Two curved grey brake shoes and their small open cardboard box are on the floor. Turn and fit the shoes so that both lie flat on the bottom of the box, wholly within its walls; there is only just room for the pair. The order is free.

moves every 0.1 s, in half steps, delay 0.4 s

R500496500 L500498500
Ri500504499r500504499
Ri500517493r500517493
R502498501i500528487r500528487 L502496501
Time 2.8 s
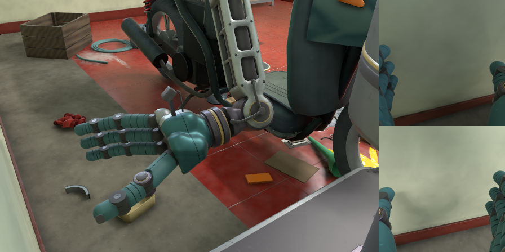C530 R455603376409517463463502593202t500381732i537616735m500616735r463616735e517489457 L531603241407519469468497595202t500620732i537383734m500383734r463383734e666499227

Ri500537478r500537478
Ri500527482r500527482
Ri500520485r500520485
Ri500511491r500511491
hold
Rt500501500i500501499r500501499
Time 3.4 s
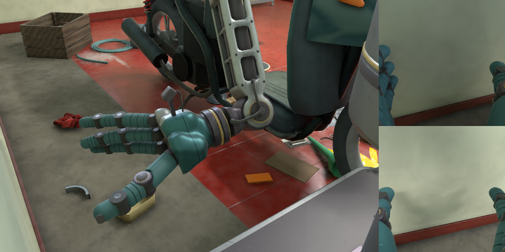C530 R455603377409517463463502593202t500381732i537654715m500616735r463654715e517489457 L531603241407519469468497595202t500620732i537383734m500383734r463383734e666499227

R504506513502498492500t500506500m500494500
R507522533505492478500t500512500m500489500
R510532550508490468500t500511500m500489500
R511534553510488464500t500510499m500489499
R512536554510488464500t500507499m500489499
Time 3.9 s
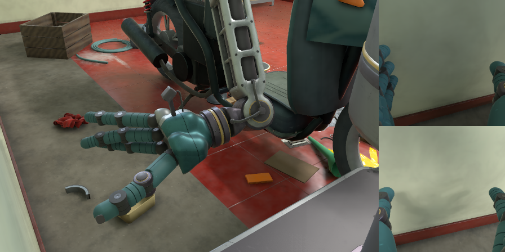C530 R455604377409519463462503593202t500382732i537662709m500615735r463662709e516488458 L531603241407519469468497595202t500620732i537383734m500383734r463383734e666499227

R511534553510488464500t500506500m500489500
R511536553510488463500t500506500m500488500
R510536550510488463500t500507500m500487500
R510536550510488463500t500508500m500488500
R507536551510488463500t500508500m500488500
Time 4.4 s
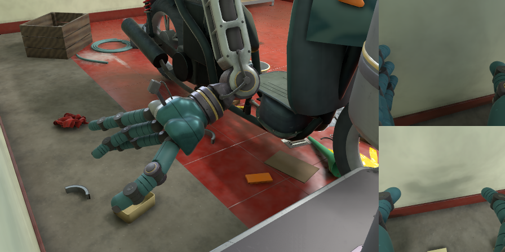C530 R458614390423547457456509589170t500397732i537662709m500595734r463662709e505471464 L531603241407519469468497595202t500620732i537383734m500383734r463383734e666499227

R508536554510488463500t500509500m500488500
R508536554510488463500t500509500m500488500
R511536557514486464500t500509500m500488500
R512536558519486467500t500510500m500488500
R515536562523486469500t500510500m500488500
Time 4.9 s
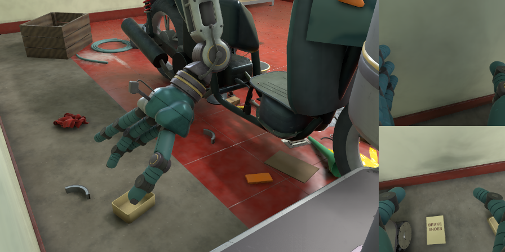C530 R461624402444569455452517586144t500407732i537662709m500579734r463662709e494458463 L531603241407519469468497595202t500620732i537383734m500383734r463383734e666499227

R519536564526486471500t500511500m500488500
R519536564526484471500t500511500m500488500
R519536564526484473500t500510500m500488500
R519536564526484473500t500509500m500488500
R519538564526484471500t500511500m500488500
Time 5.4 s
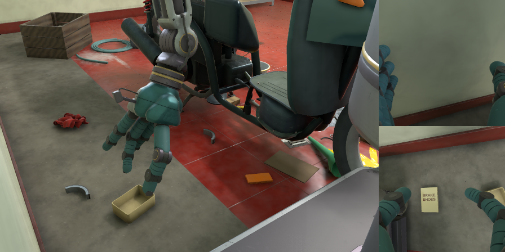C530 R466637419474588461447521582110t500421732i537662709m500559734r463662709e480449453 L531603241407519469468497595202t500620732i537383734m500383734r463383734e666499227

R513538561529486475500t500511500m500490500
R511540557530486477500t500512500m500495500
R507540551534484486500t500512500m500497500
R498542542538484497500t500512500m500498500
R504540527537488503500t500513499e519518524
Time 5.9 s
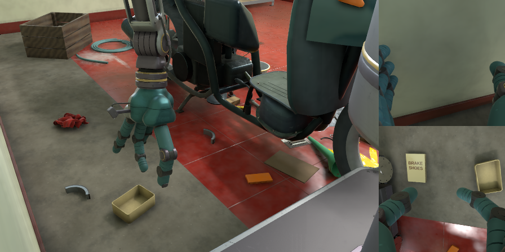C530 R472648436502597477442519579077t500436732i537662709m500541734r463662709e468454433 L531603241407519469468497595202t500620732i537383734m500383734r463383734e666499227

R505532516529490504500t500513499e549508591
R502522513523492503500t500503499i500501499m500494499r500501499e566510616
R496516516519494503500t500501500i500502498m500500501r500502498e571520602
R486520518515494510500t500504500m500501500e568532574 L500498500
R487524516512492515500t500508498i500501499m500491497r500501499
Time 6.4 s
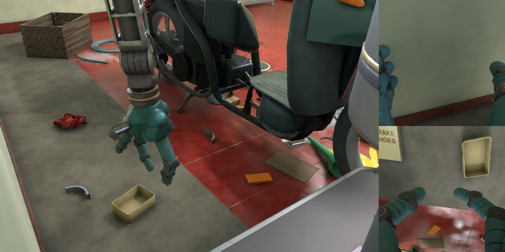C530 R474658447507600504434501575056t500453732i537662709m500538734r463662709e469462428 L531603241407519469468497595202t500620732i537383734m500383734r463383734e666499227

R489528512510490519500t500501500i500503497m500501500r500503497
R490528506505490525500t500501500m500499500
R487526502499490529500t500500501i500505495m500506502r500505495
R486528502497490532500
R483530498495488536500i500506495
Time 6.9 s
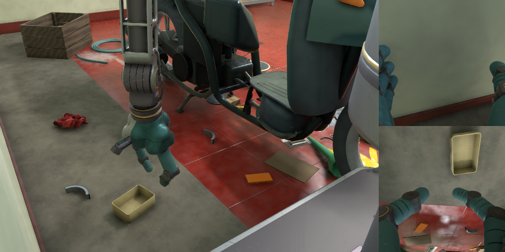C530 R472664451501598519430488570045t500459731i537660710m500532733r463661710e481467443 L531603241407519469468497595202t500620732i537383734m500383734r463383734e666499227

R488526496494488533500r500506495
R496512500497492523500i500504496
Ri500500499r500504496
R506500492
Rr500499500
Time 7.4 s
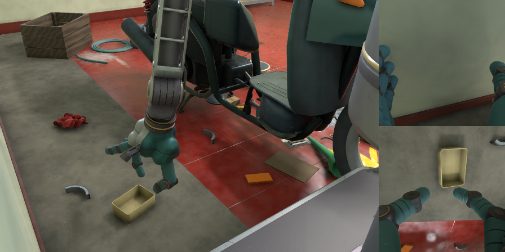C530 R465672453475595518428470562050t500459732i537664707m500537735r463661710e509482458 L531603241407519469468497595202t500620732i537383734m500383734r463383734e666499227

R505504496 L502500501
R503512499e510518503 L503512499e500516500
R503528499e507534504 L503528499e500532500
R504542497e504548500 L500544500e499546502
R499548497e503552495 L500548500e495550504
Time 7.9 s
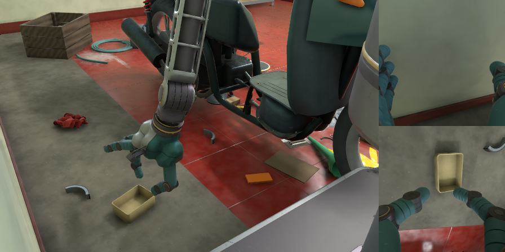C530 R465673452470594517429466561050t500459732i537664706m500537735r463664706e516485460 L531603241407519470468497595202t500620732i537383734m500383734r463383734e666499227

R498548499e501552494 L500548500e495550504
R500540500e500544500 L503542499e500544500
R502524501e500530509 L503528499e506534497
hold
hold
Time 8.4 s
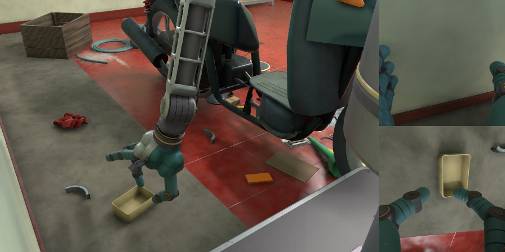C530 R466683452470594517429467562050t500459732i537664706m500537735r463664706e517493460 L531613241407519469468497595202t500620732i537383734m500383734r463383734e666507228

hold
hold
hold
R491518504t500503500m500496500
R480538508t500509500m500490500
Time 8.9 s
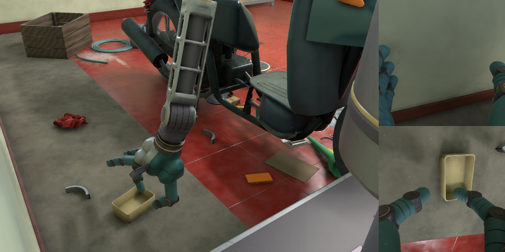C530 R466687452470594517429466562050t500459732i537664706m500537735r463664706e516500461 L531618241407519469468497595202t500620732i537383734m500383734r463383734e666514227

R477546509502498501500t500507501m500494500
R481538510t500506499i500498502m500489497r500498502
R486532509t500501500i500500501m500498500r500500501
R489526508t500505500i500501500m500497500
R491522504t500510497i500496504m500488496r500496504
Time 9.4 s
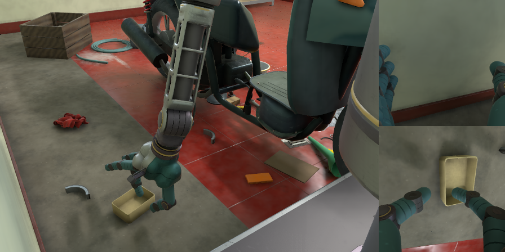C530 R462694454470594516428467561037t500465732i537664706m500530735r463664706e515506454 L531618241407519469468497595202t500620732i537383734m500383734r463383734e666514227

R494518503t500501500i500499500m500499500r500499500
R498510504t500502499i500499500m500496499
Rt500498502i500503497m500506503r500503497
hold
hold
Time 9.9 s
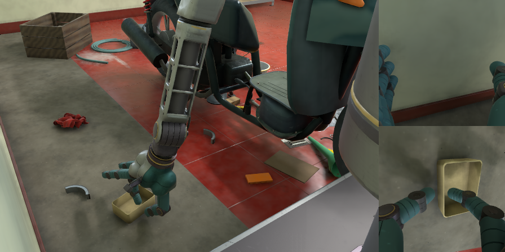C530 R459702455470594516428466561019t500473730i537661709m500520732r463661709e515514445 L531618241407519469468497595202t500620732i537383734m500383734r463383734e666514227

hold
Rm500501500
R500494500
R500492500
hold
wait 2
